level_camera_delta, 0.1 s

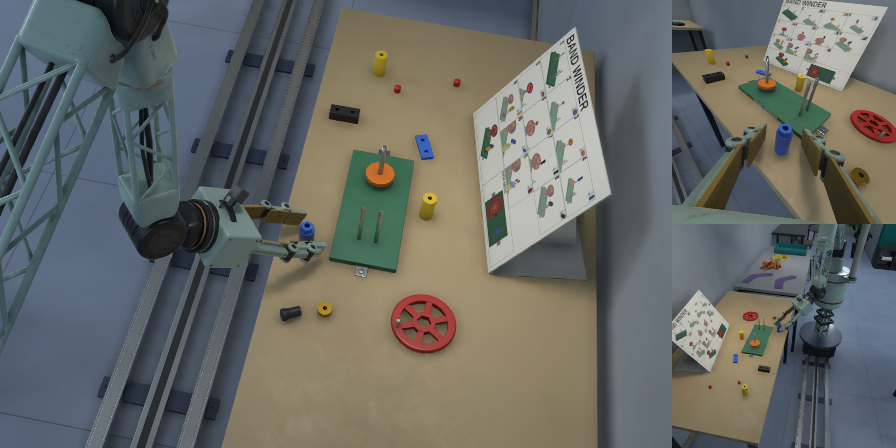R 25 1281 918, 72 58 39, 49 -1 -87, 69. Base. Camera 1331, 5 80 59, 100 -7 0

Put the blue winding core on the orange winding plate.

R500500500500500500500 B500500500
